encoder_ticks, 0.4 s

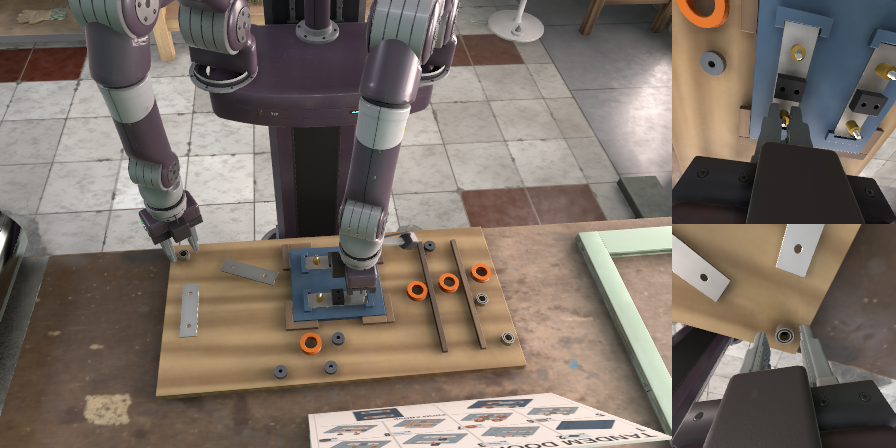R joints 22 30 38 113 -1 0 -51, 316 -291 50, 0 0 -100, 51 -86 0, 36. L joints -22 43 30 83 -1 24 -67, 440 34 50, 0 1 -100, -100 0 0, 11. Torso joints 775. Base. Camera 938 -75 899, -61 8 -79, 9 100 3
2295,2388,2476,3330,2037,2044,1466,36,1794,2533,2393,2998,2039,2318,1289,11,775,0,0,2048

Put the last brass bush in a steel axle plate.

2294,2386,2479,3328,2042,2045,1462,36,1796,2539,2396,2995,2048,2309,1279,0,775,0,0,2048
